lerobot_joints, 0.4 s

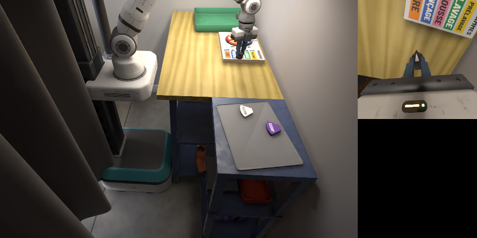R joints -9 30 98 0 53 -100, 601 89 974, 0 0 -100, 94 34 0, 15. Torso joints 491. Base. Camera 365 -912 1517, -5 70 -72, 100 6 0
{"j1.pos": -9.4, "j2.pos": 29.5, "j3.pos": 97.6, "j4.pos": -0.2, "j5.pos": 52.9, "j6.pos": -100.3, "grip.pos": 13, "t1.pos": 490.7, "forward.pos": 0.0, "left.pos": 0.0, "turn_left.pos": 0.0}

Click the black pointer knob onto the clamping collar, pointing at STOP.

{"j1.pos": -20.8, "j2.pos": 36.0, "j3.pos": 86.3, "j4.pos": 0.2, "j5.pos": 57.7, "j6.pos": -117.6, "grip.pos": 0, "t1.pos": 490.7, "forward.pos": 0.0, "left.pos": 0.0, "turn_left.pos": 0.0}
